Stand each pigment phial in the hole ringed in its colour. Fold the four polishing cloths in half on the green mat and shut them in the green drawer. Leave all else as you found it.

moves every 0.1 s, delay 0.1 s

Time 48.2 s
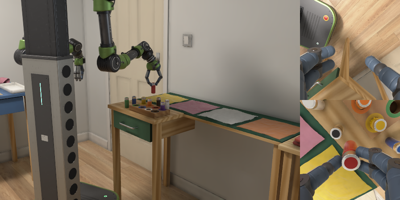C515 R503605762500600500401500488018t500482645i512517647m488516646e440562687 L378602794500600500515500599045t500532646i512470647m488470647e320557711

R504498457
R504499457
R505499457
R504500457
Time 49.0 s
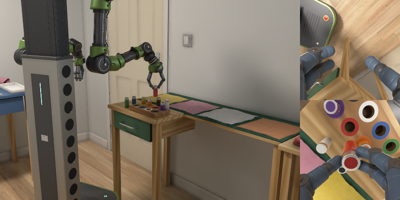C515 R506606736500600500401500488018t500482645i512517647m488516646e428562673 L378602794500600500515500599045t500532646i512470647m488470647e320557711

R500530487
R500528494
R500521497
R500515499
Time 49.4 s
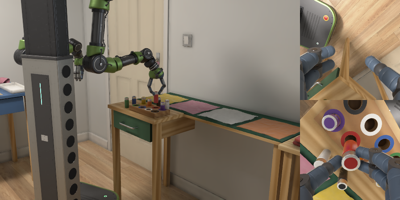C515 R506614730500600500401500488018t500482645i512517646m488516646e425561671 L378602794500600500515500599045t500532646i512470647m488470647e320557711

hold
hold
hold
hold
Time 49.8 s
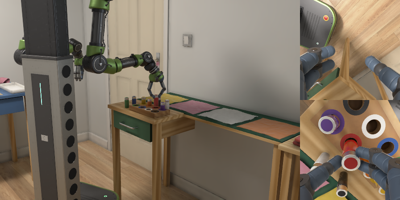C515 R507618730500600500401500488018t500482645i512517646m488516646e425561671 L378602794500600500515500599045t500532646i512470647m488470647e320557711

hold
R499500500
hold
R499502499
R499503499
R499505499
R499506499
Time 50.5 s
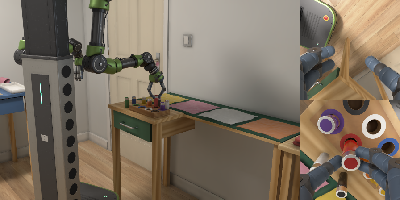C515 R506619730500600500401500488018t500482645i512517646m488516646e425561671 L378602794500600500515500599045t500532646i512470647m488470647e320557711

R499507499
R499507500
R500507500
R500507500
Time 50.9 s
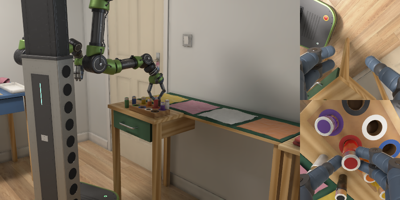C515 R506621730500600500401500488018t500482645i512517646m488516646e425561670 L378602794500600500515500599045t500532646i512470647m488470647e320557711

R500507500
R499508499
R499507499
R499507499
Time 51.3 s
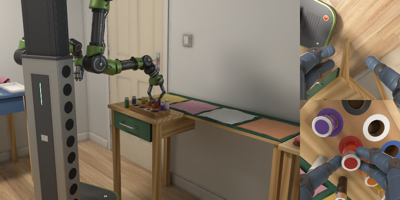C515 R506624730500600500401500488018t500482645i512517646m488516646e425561671 L378602794500600500515500599045t500532646i512470647m488470647e320557711

R500507499
R500508500
R500507500
R500507500
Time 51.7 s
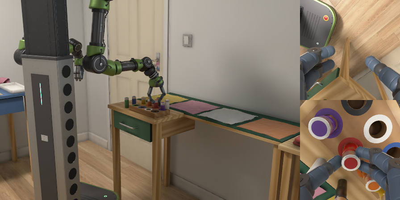C515 R506626730500600500401500488018t500482645i512517646m488516646e425561671 L378602794500600500515500599045t500532646i512470647m488470647e320557711

hold
R499503499
R499499499
hold
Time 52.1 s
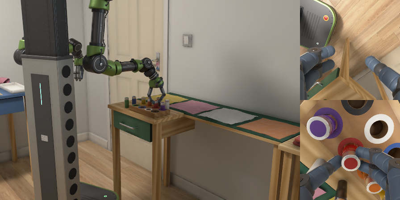C515 R506627730501600500401501488017t500482645i512517646m488516646e425561671 L378602794500600500515500599045t500532646i512470647m488470647e320557711

hold
hold
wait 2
Rt500506498i500494498m500495498
Rt500501500i500499500m500499500
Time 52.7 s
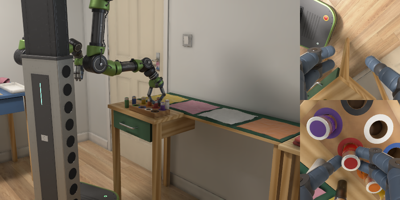C515 R506627730500600500401500488018t500482645i512517646m488516646e425561671 L378602794500600500515500599045t500532646i512470647m488470647e320557711

Rt500499500i500502500m500501500
Rt500497500i500503500m500503500
Rt500496500i500504500m500504500
Rt500491500i500509500m500510500
Rm500510500
Rm500507500
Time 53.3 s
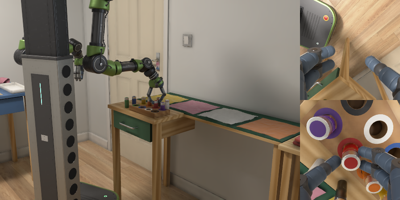C515 R506627730500600500401500488028t500477645i512522647m488521647e425561671 L378602794500600500515500599045t500532646i512470647m488470647e320557711

Ri500503500
Rm500501500
Ri500501500
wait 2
R500496500
R500492500
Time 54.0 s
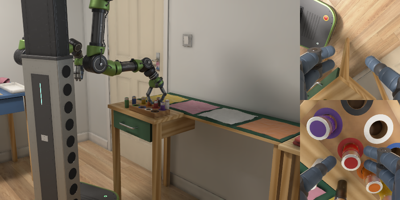C515 R506627730500600500401500488040t500471645i512528647m488528647e425561671 L378602794500600500515500599045t500532646i512470647m488470647e320557711

R500484500
R500476500
R504470502500500501500
R509469506
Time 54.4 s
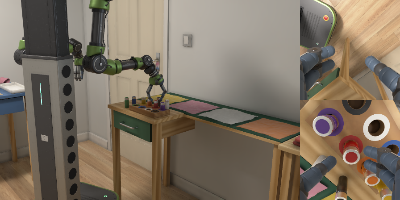C515 R506622731500600500401500488040t500471645i512528647m488528647e425561671 L378602794500600500515500599045t500532646i512470647m488470647e320557711

R517474511
R524483516
R529491520
R532496521
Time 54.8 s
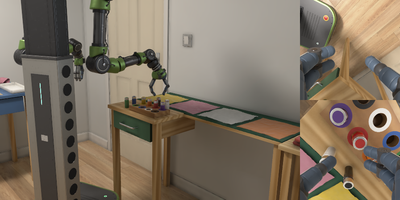C515 R512614734500600500401500488040t500471645i512528647m488528647e429562674 L378602794500600500515500599045t500532646i512470647m488470647e320557711

R532502521
R530508519
R523518515
R515526510
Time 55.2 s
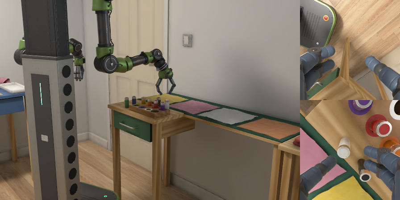C515 R522615741499600500401499488040t500471645i512528647m488528647e438563682 L378602794500600500515500599045t500532646i512470647m488470647e320557711

R508531505
R503531502
R500525500
R499518500
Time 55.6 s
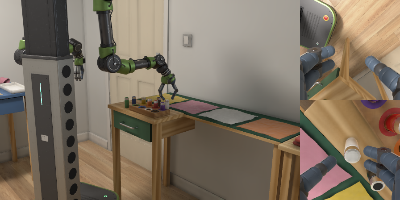C515 R525625743499600500401499488040t500471645i512528647m488528647e442562686 L378602794500600500515500599045t500532646i512470647m488470647e320557711

R499510499
hold
hold
hold
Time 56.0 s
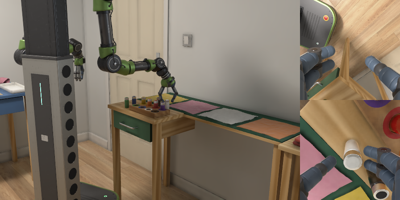C515 R525629743499600500401499488040t500471645i512528647m488528647e442562686 L378602794500600500515500599045t500532646i512470647m488470647e320557711

Rt500503501i500496500m500496500
Rt500504500i500495500m500495500
Ri500495500
Rt500505500i500495500m500495500
Rt500504500i500495500m500495500
Rt500504500i500495500m500495500
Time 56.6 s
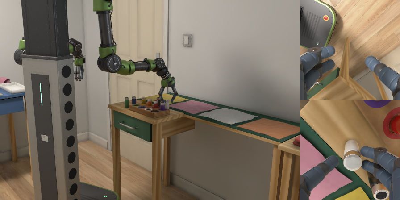C515 R525629743499600500401499488031t500475645i512523647m488523647e442562686 L378602794500600500515500599045t500532646i512470647m488470647e320557711

Rt500505500i500495500m500495500
Ri500495500m500495500
Rt500504500i500495500m500495500
Rt500501500i500499500m500499500
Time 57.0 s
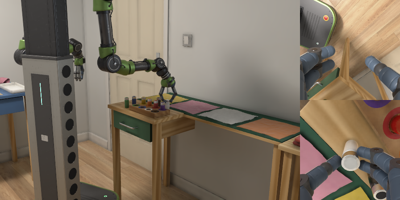C515 R525629743499600500401499488021t500480645i512518647m488518647e442562686 L378602794500600500515500599045t500532646i512470647m488470647e320557711

Rt500505498i500496498m500497498
Rt500510496i500493497m500493497
Rt500513495i500490496m500490496
hold
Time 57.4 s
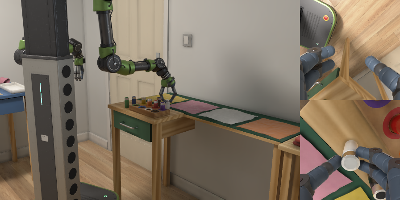C515 R525629743499600500401499488019t500481645i512517646m488517646e442562686 L378602794500600500515500599045t500532646i512470647m488470647e320557711

hold
R499497500m500490497
R499494500
R500487500
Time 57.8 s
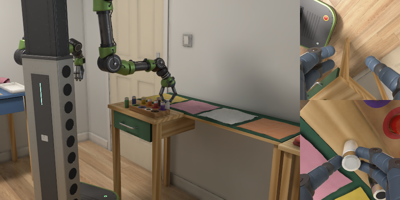C515 R525628743499600500401499488018t500482645i512517646m488517646e442562686 L378602794500600500515500599045t500532646i512470647m488470647e320557711

R500481499
R500473499
R499467499
R499462499
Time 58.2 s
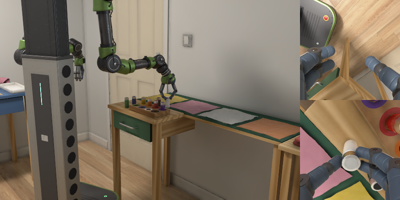C515 R525623743500600500401500488018t500482645i512517646m488517646e441562685 L378602794500600500515500599045t500532646i512470647m488470647e320557711

R497460498
R493460495
R488464491
R480472485
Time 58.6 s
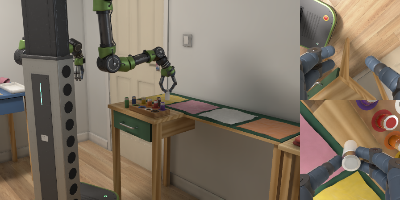C515 R524610742500600500401500488018t500482645i512517646m488517646e441562685 L378602794500600500515500599045t500532646i512470647m488470647e320557711

R473482480
R468490476
R466495475
R466498475
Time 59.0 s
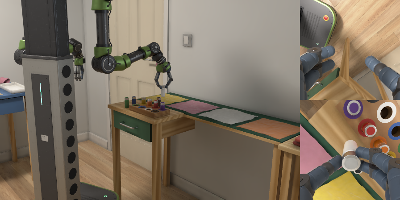C515 R516605736500600500401500488018t500482645i512517646m488517646e435563680 L378602794500600500515500599045t500532646i512470647m488470647e320557711

R466499475
R466500474
R467501474
R468505476500500500500
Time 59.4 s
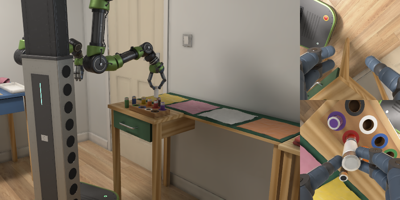C515 R505604729500600500401500488018t500482645i512517646m488517646e425561671 L378602794500600500515500599045t500532646i512470647m488470647e320557711

R476506482
R485505489
hold
hold
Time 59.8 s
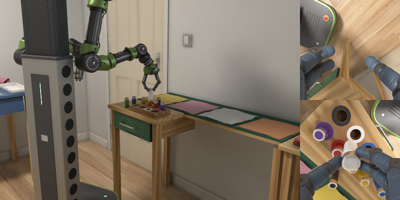C515 R498606723500600500401500488018t500482645i512517646m488517646e417559664 L378602793500600500515500599045t500532646i512470647m488470647e320557711

hold
hold
hold
R499501499500502500500
R499502499500505500500
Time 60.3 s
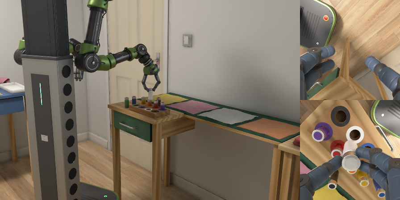C515 R498606723500600500401500488018t500482645i512517646m488517646e417558664 L378602794500600500515500599045t500532646i512470647m488470647e320557711

R498504498500510500500
R497505497500514500500
R496507496500519500500
R495507496500521499500
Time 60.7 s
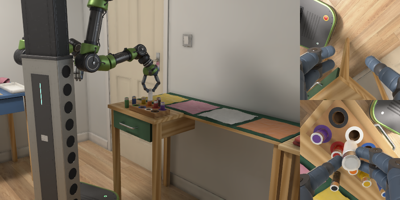C515 R497607723500600500400500497018t500482645i512517646m488517646e417558663 L378602794500600500515500599045t500532646i512470647m488470647e320557711

R494508495500519499500
R494508495499515499500
R495509496499509500500
R496510497
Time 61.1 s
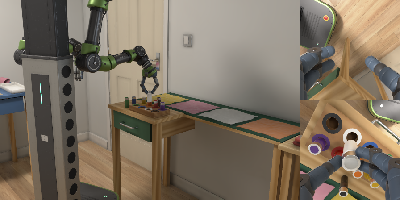C515 R496610721500600500401500517018t500482645i512517646m488517646e418558662 L378602794500600500515500599045t500532646i512470647m488470647e320557711

R497511498
R498511498
R499511499
R499511499
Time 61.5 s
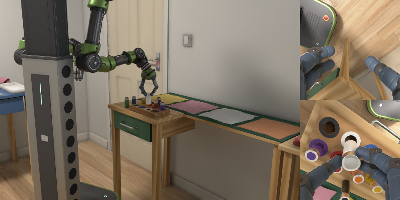C515 R495613721500600499402500521018t500482645i512517646m488517646e418558662 L378602794500600500515500599045t500532646i512470647m488470647e320557711

R500510500
R500509500
R500508500
hold
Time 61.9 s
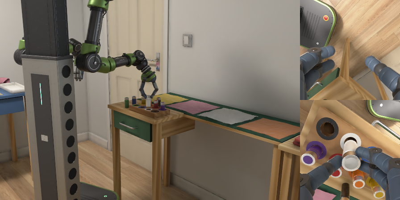C515 R495617720500600499402500521018t500482645i512517646m488517646e418558662 L378602794500600500515500599045t500532646i512470647m488470647e320557711

R500503499
hold
hold
hold
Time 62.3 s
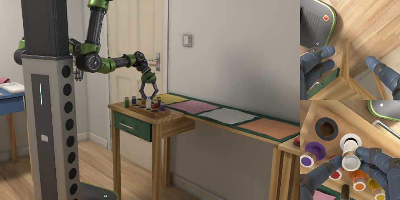C515 R495618720500600499402500521018t500482645i512517646m488517646e418558662 L378602794500600500515500599045t500532646i512470647m488470647e320557711

hold
R499500500501501500500
hold
R499502500
R499503500
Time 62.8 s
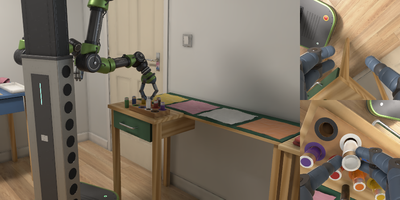C515 R495618721500600500402500522018t500482645i512517646m488517646e418558662 L378602794500600500515500599045t500532646i512470647m488470647e320557711

R499505499
R500506499t500510497m500490496
R500507499
R500507500
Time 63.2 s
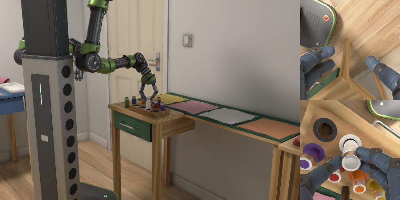C515 R495620720500600500402500522018t500482645i512517646m488517646e418558662 L378602794500600500515500599045t500532646i512470647m488470647e320557711

R500507500
R500507500
R500507500
R500507500
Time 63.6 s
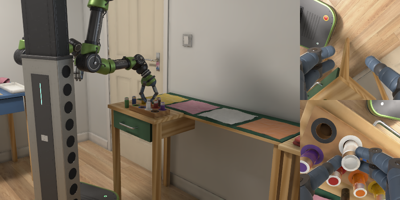C515 R495623720500600500402500522018t500481645i512516646m488516646e418558662 L378602794500600500515500599045t500532646i512470647m488470647e320557711

R499507500
R499508499
R499508499
R500508499
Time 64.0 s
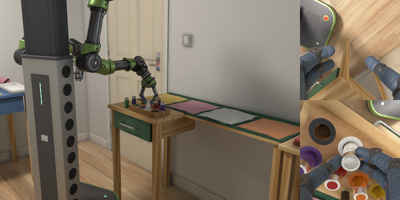C515 R495625720500600500402500522018t500481645i512516646m488516646e419558662 L378602794500600500515500599045t500532646i512470647m488470647e320557711

R500507500
R500506500
R500505500
R500499499
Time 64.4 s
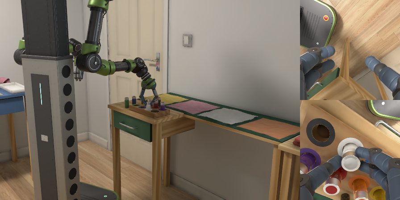C515 R495627721500600500402500522017t500482645i512516646m488516646e419559662 L378602794500600500515500599045t500532646i512470647m488470647e320557711

R500499499
hold
hold
hold
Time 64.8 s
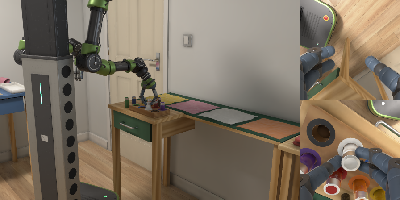C515 R495627720500600500402500522018t500482645i512516646m488516646e419559662 L378602794500600500515500599045t500532646i512470647m488470647e320557711

hold
R499500500t500508498i500494498m500493498
Rt500502499i500498499m500498499
Rt500499500i500501500m500501500
Rt500498500i500502500m500502500
Rt500497500i500503500m500503500
Rt500495500i500505500m500505500
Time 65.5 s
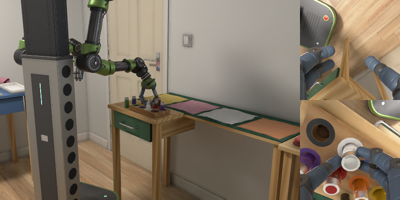C515 R495627720500600500402500522021t500480645i512518646m488518646e419559662 L378602794500600500515500599045t500532646i512470647m488470647e320557711

Rt500491500i500510500m500510500
Rt500493500
hold
hold
